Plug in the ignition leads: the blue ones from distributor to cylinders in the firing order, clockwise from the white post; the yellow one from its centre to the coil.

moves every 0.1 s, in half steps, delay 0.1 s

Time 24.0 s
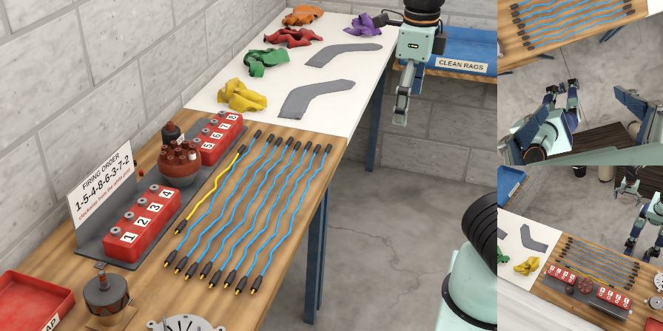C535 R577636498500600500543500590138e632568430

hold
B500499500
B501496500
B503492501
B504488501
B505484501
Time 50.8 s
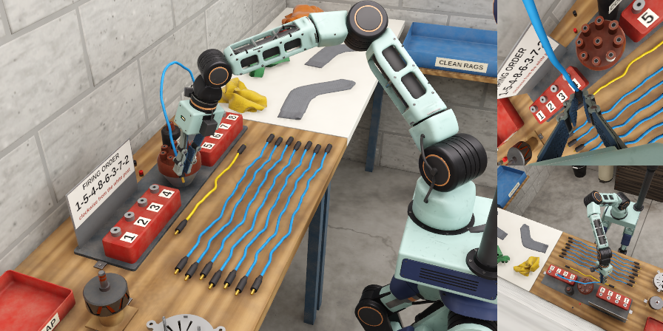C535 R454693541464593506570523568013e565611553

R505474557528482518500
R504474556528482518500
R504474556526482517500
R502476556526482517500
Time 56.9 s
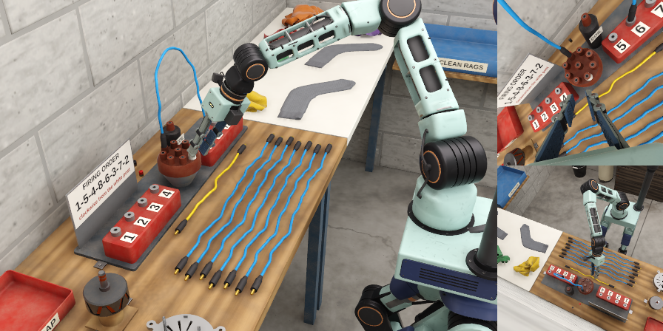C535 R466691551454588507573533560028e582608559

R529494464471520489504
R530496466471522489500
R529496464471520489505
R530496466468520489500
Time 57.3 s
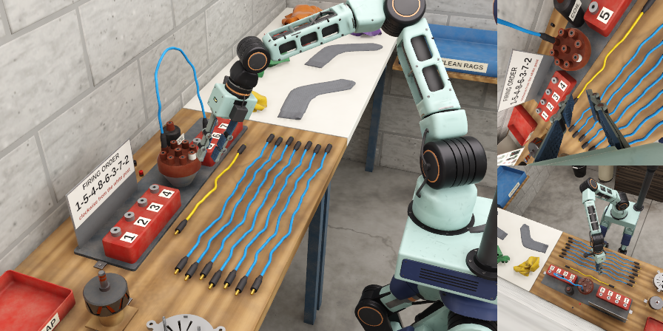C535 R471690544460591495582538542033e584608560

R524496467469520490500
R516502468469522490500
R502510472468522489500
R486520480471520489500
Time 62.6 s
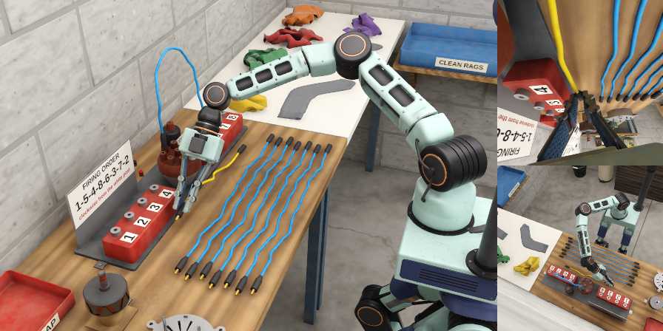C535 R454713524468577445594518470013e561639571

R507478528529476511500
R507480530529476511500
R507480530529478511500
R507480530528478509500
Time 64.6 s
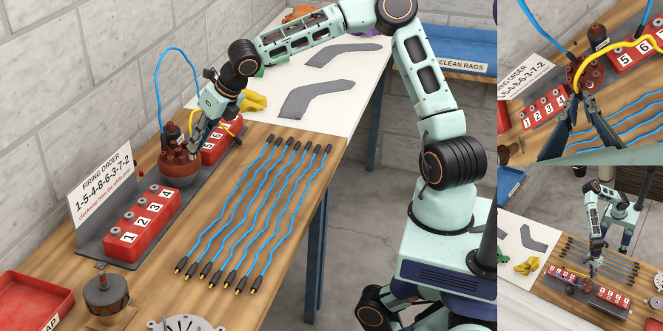C535 R462689557453587513559520578013e578606555

R497482530527478510500
R485486529526480508500
R464494530521484508500
R447502529519486507500
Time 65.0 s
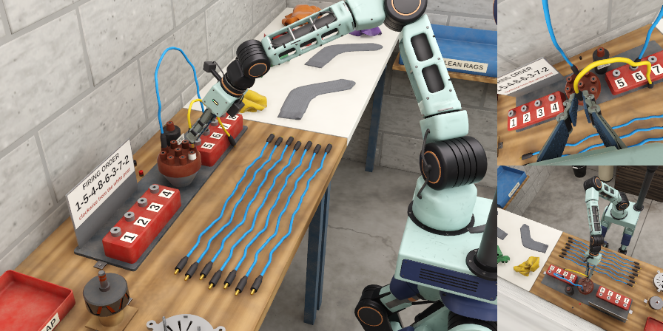C535 R458686564444580522544506590013e581604554

R451512523513490505500
R466514516509494505500
R482512509
R495510503
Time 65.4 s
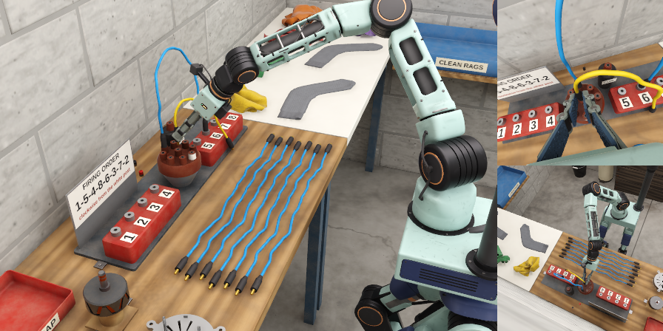C535 R451688568441577525539500592013e576607555

R500506500
hold
hold
hold
R500508500
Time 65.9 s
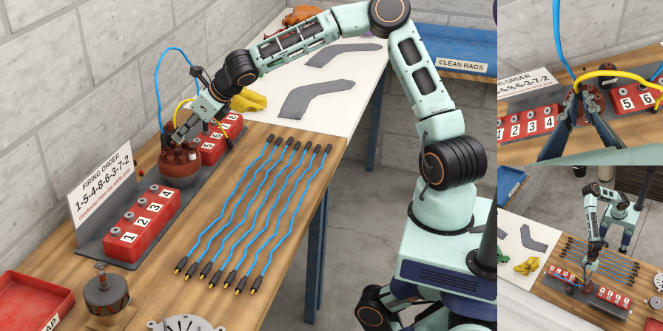C535 R450689568440576525539501592013e575608556

R502514499498500501500
R502518499
R500516500
R499520498499500498500
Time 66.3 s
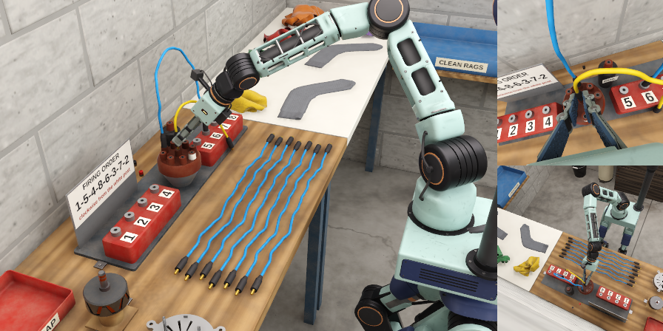C535 R451692568440576524539502592013e575609556

R500528500499500494500
R502536499
R502542499497500493500
R502550499495500489500
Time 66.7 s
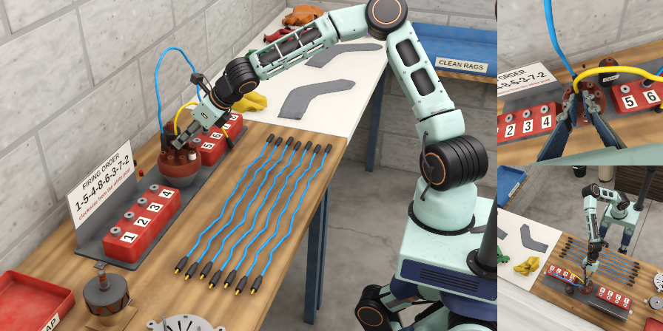C535 R451695568440576524539501592013e573609556

R504554498
R504556498494500487500
R504554500494500487500
R503544501496500491500
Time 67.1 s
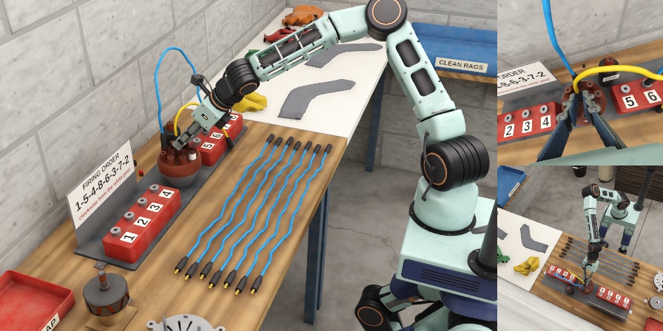C535 R451695568440576524539501592013e573610557

R502528499497500493500
R500514500498500496500
R500502500499500498500
R500500500
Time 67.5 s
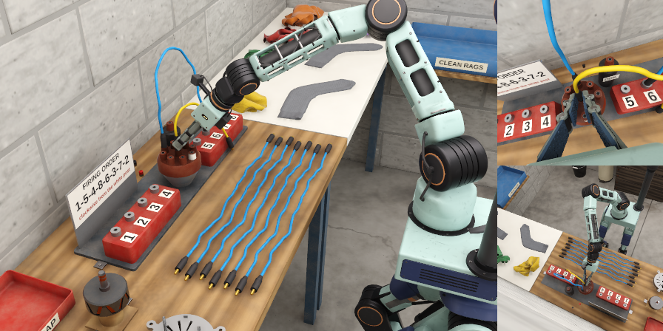C535 R451695568440576524538501592013e574609556

hold
hold
R500500500498500501510
hold
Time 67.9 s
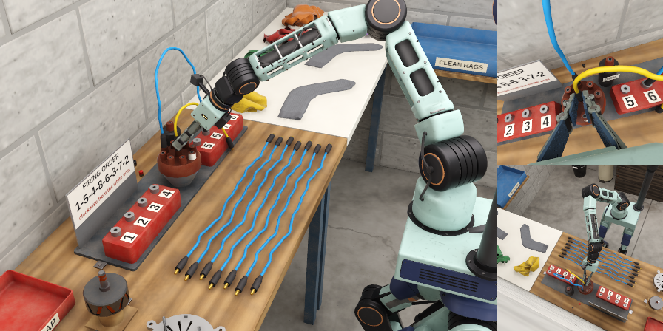C535 R451695568440576524538501592013e574610557

hold
hold
hold
hold
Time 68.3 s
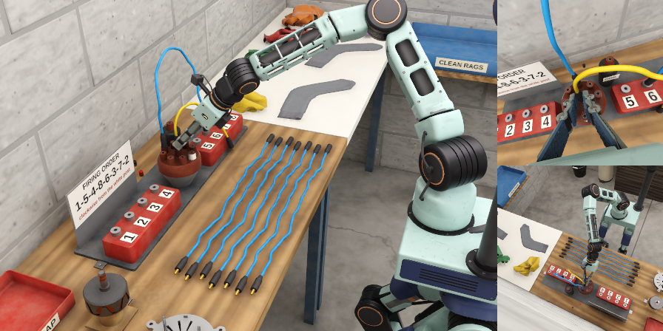C535 R451695568440576524538502592013e574610557

hold
hold
R505498497
R519496493
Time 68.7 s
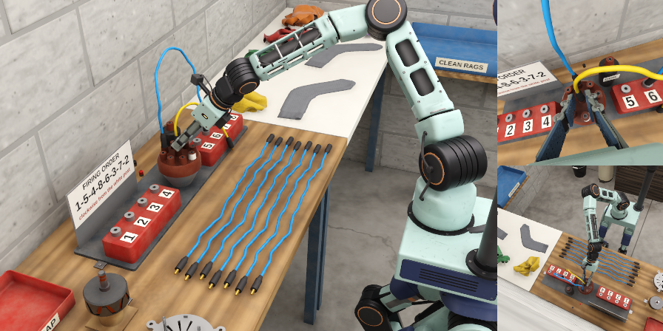C535 R451695568440576524538502592024e574610557

R538494491502500499500
R558494492505500496500
R575498504506498493500
R584508522508498489500
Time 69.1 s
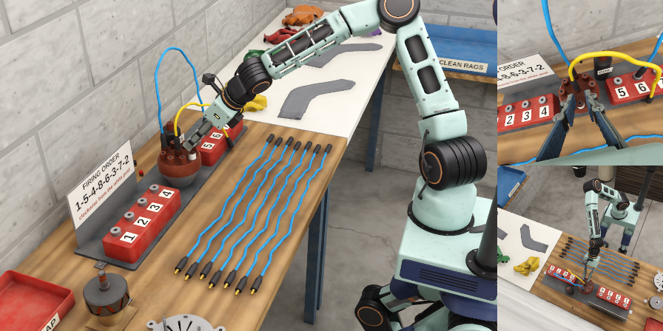C535 R463694566442577526538498593024e583603553

R585516540509496487503
R580522548511496486500
R578528558513496485500
R571536562510496484500
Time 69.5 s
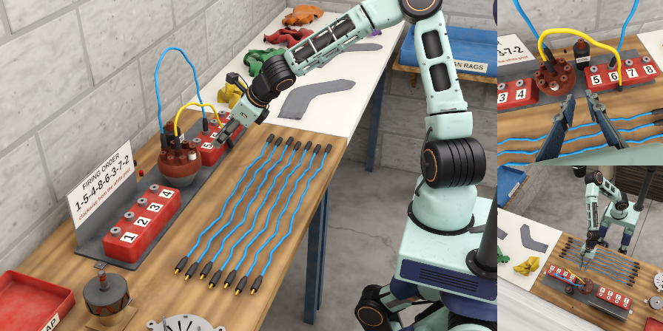C535 R479697575448580530535488593027e591599552

R559544565510498484500e515506513
R551552571511498486500e504512518
R541554569510496489500e499520525
R533552566508498489500
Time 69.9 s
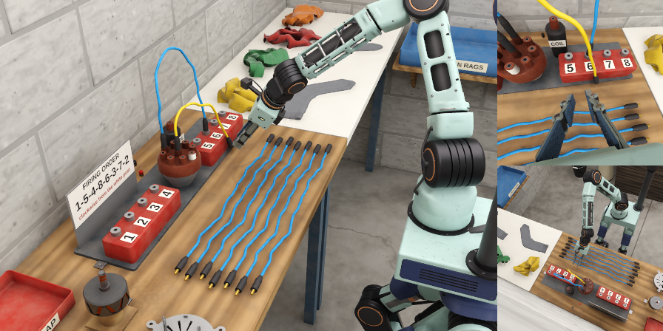C535 R492709591456582535530477592027e595602556

R518544556508498489500
R497530541
R485518525503500496500
R484508514504500498500
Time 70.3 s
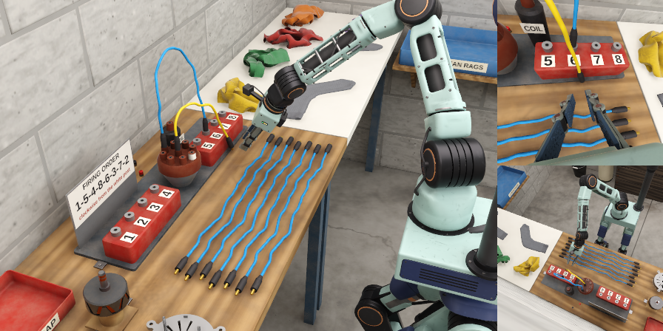C535 R493716601460583538528472592027e593608562

R486502504
R496500500
hold
hold
hold
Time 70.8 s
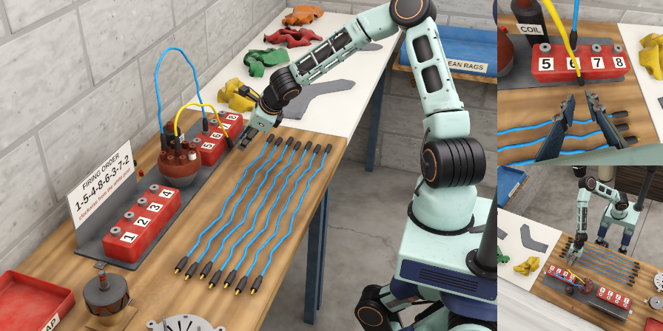C535 R492716602460583539528470591027e591609563

R496498502497502495500
R495494503494506487500
R490492502491508480500
R487490502489510476500
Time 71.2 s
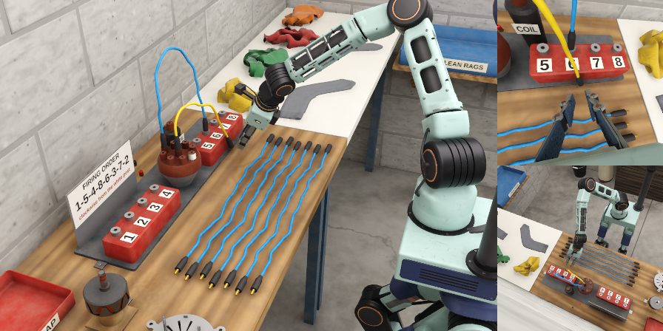C535 R491715602468587537529472592027e588611564

R487488502487510473500
R487488500486510471500
R487488502486512471500
R487490502487512473500
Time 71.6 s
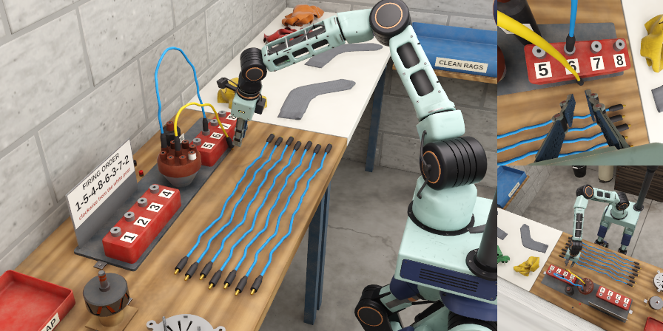C535 R488713602488595530530475592027e580617567

R486492502488510475500
R486494504492508477500
R489500505496506486500e459536502
R493504503e482526509
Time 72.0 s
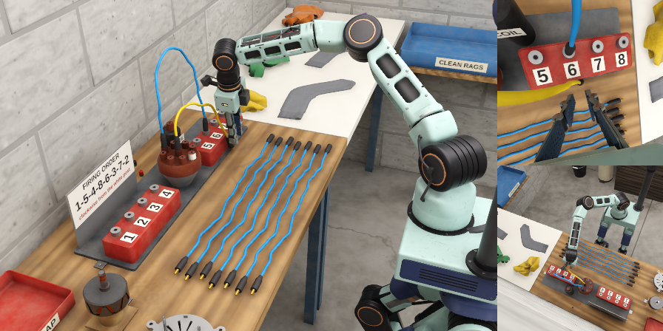C535 R485711603507597521533477592027e564628567

R497504504499500498500
R498502501500500500500
R498500501
hold
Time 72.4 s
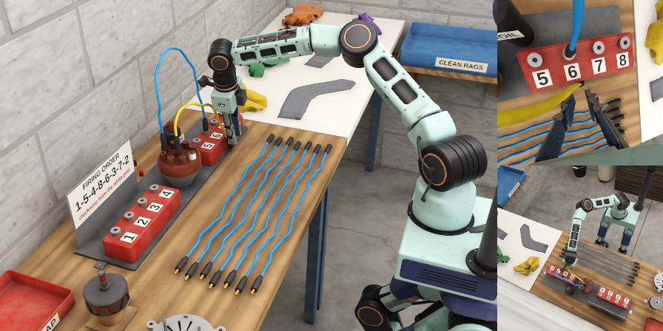C535 R485712603508597521533478592027e563630568

hold
hold
R503500501498500505500
R507502501495502513500
R512502501491504522500
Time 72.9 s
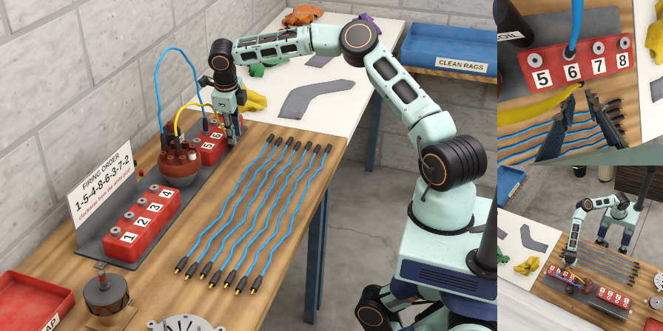C535 R485712603507598521533478592027e564630568

R513502500489504527500
R516502501488504530500
R515504499487504533500
R516504501487504533500
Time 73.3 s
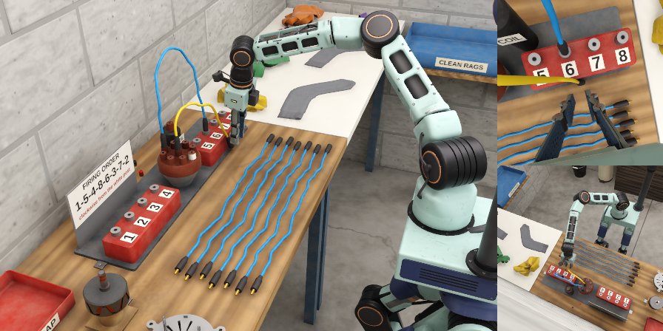C535 R488713604488598514539492592027e579626573

R516504501487504533500
R512504501487504528500
R506504504488504526500
R497504504492502517500
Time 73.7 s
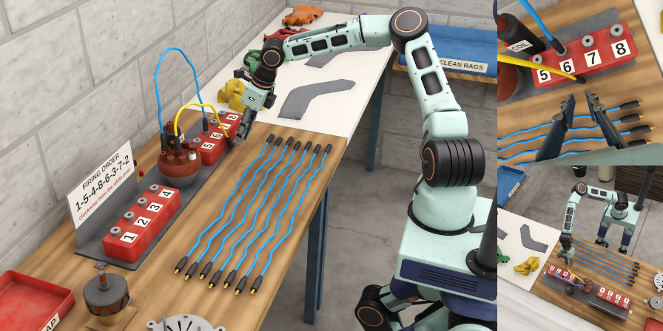C535 R491713604465594506542510590027e597627578

R495504504
R494502501498500501500
R498502501
hold
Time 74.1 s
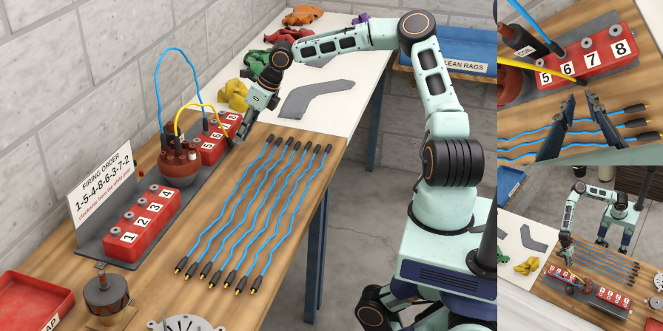C535 R490714604458591502541517589027e601630580

hold
hold
R501500497508500498500
R502502495516500497500
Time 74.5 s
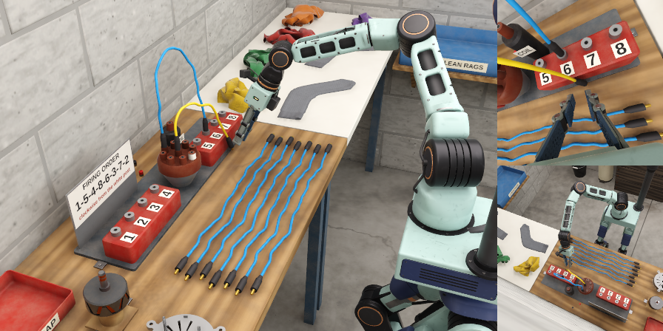C535 R490714605459591505542514590027e601629579

R504504489526500494500
R506506488532498494500
R507504486537498494500
R507506488537498494500
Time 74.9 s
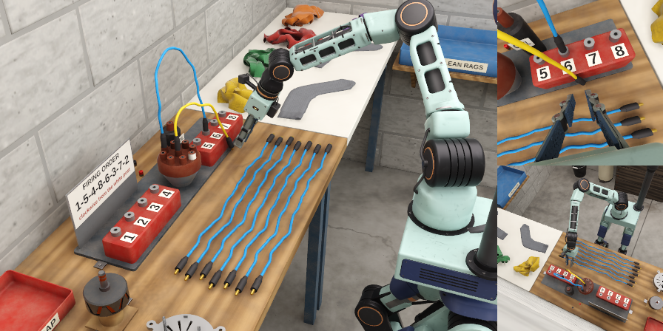C535 R491715602462589525541492591027e596616570

R504506489534498493500
R501504493530500493500
R496502497520500495500
R492502502510500498500
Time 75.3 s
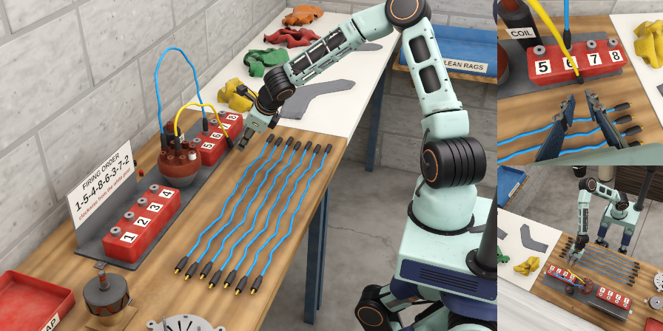C535 R492716600466584542539472588027e588609562

hold
hold
R501500502
hold
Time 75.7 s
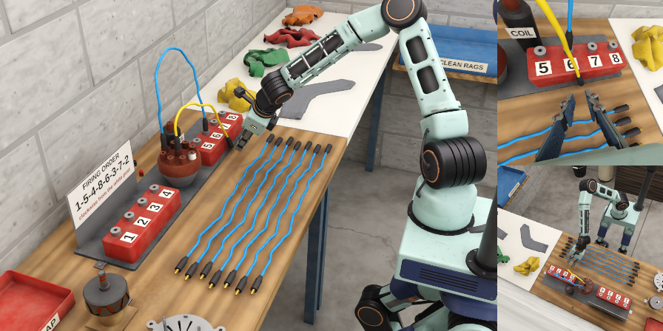C535 R491716601466583545539469587027e586609561

hold
hold
R494504510500498500500
R485510520499498503500
R482512524499498503500
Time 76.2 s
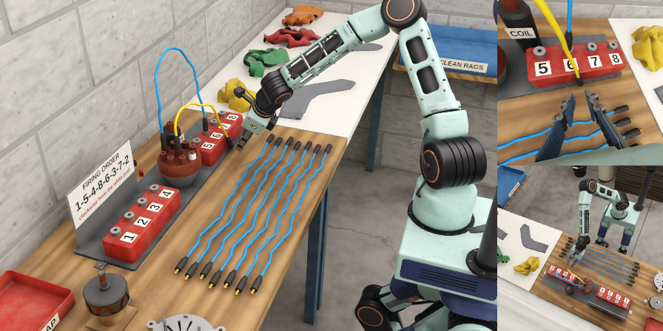C535 R490717602466583544538469587027e585611563

R483512521
R479508517500498500500
R477506513e492522517
R484502508e499520516
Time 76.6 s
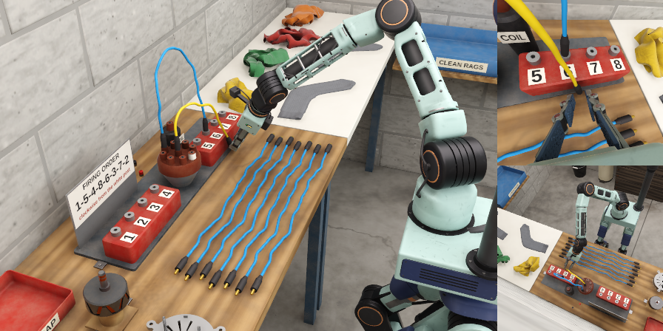C535 R485719607465583543537470588027e583615567

R493500503e504514514
hold
R498500501
hold
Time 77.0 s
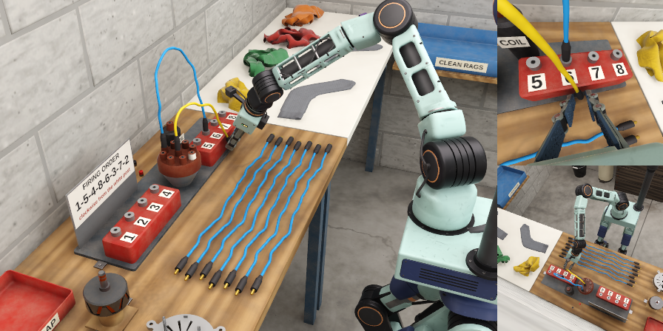C535 R484719607465583543537470588027e584617568

R500500500500500500473
hold
hold
hold
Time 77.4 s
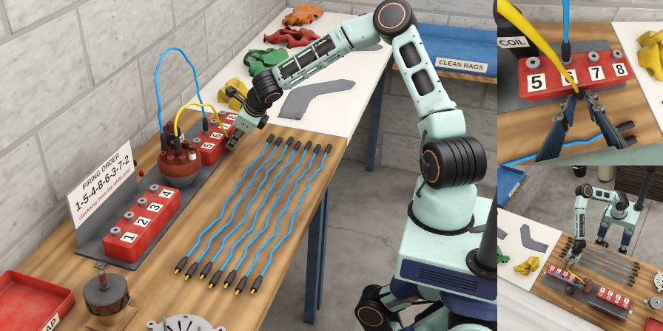C535 R484720607465583543537470588016e583617568

hold
hold
hold
hold
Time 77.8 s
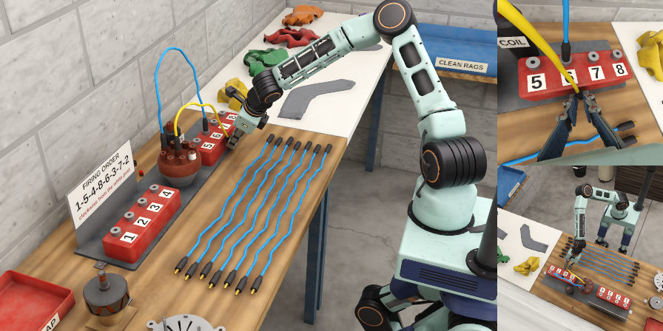C535 R484720607465583543537470588014e583617568

R508488498499500503500
R517474494
R525454488497500504500
R525438482494498505500
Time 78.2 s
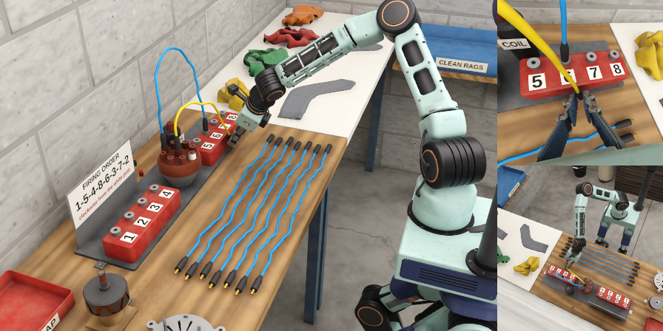C535 R486716606463583543538471588014e588613566

R508430470491498509500
R484428457490498511500
R462432447489498514500
R449434444487498515500
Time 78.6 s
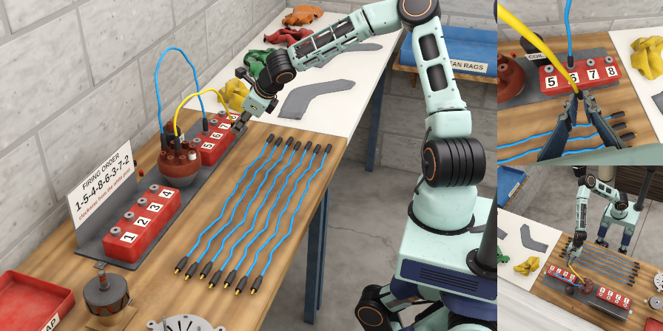C535 R487702600458582538538478590014e595608563

R441438446487498515500
R435442451490498516500
R427450472491498513500
R420458495493498512500
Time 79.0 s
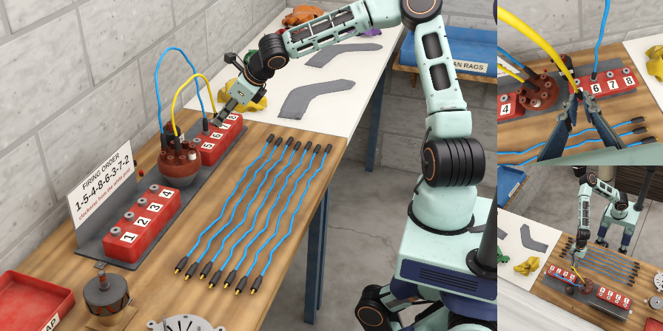C535 R475689589449580530539490591014e594606561

R414472519494500510500
R411482531495500509500
R414494534
R426504531500500504500
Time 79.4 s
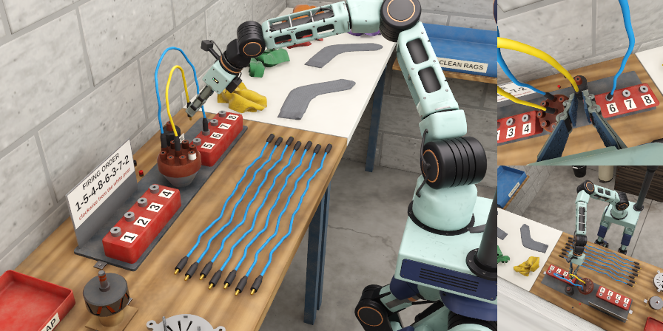C535 R456682591443578525539499592014e582615566

R446512521500500504500
R466516516
R485514509
R495510503
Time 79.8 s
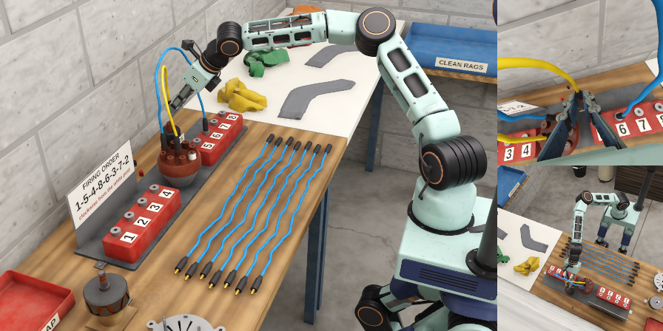C535 R443684597441577524539500592014e571624568

hold
hold
hold
R501508502
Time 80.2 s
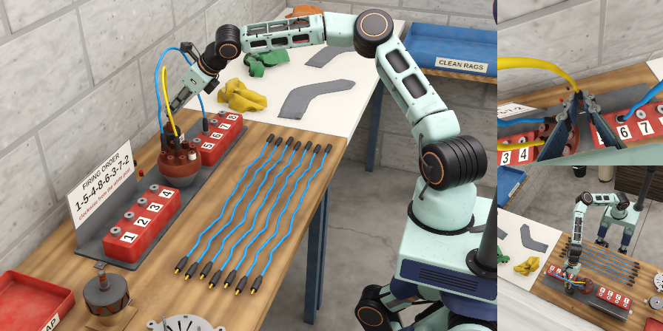C535 R443685597441577525539500592014e571624568

R499514503
R498518501
R500518500
R502520499499500498500
